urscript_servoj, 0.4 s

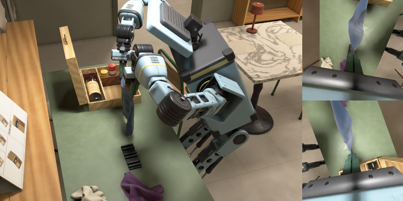R joints 169 26 -124 112 -44 48 149, 445 -39 276, 10 38 -92, 99 4 13, 2. L joints 147 41 -86 120 110 -94 -1, 412 143 306, 18 -5 -98, -97 -15 -17, 2. Torso joints 389. Base. Camera 546 1307 1192, -14 -77 -62, -99 16 3
servoj([2.9509, 0.4552, -2.1662, 1.9547, -0.7654, 0.8444, 2.5920]) # right
rq_move(251) # right
servoj([2.5626, 0.7148, -1.5066, 2.0872, 1.9214, -1.6381, -0.0181]) # left
rq_move(251) # left
set_torso([0.389])
set_base([0.000, 0.000, 0.0000])

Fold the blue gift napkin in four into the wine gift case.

servoj([2.9511, 0.4153, -2.0717, 1.9879, -0.8846, 1.0460, 2.7220]) # right
rq_move(255) # right
servoj([2.5593, 0.6984, -1.5193, 2.1540, 1.9378, -1.6313, 0.0525]) # left
rq_move(246) # left
set_base([0.000, 0.000, -0.0001])
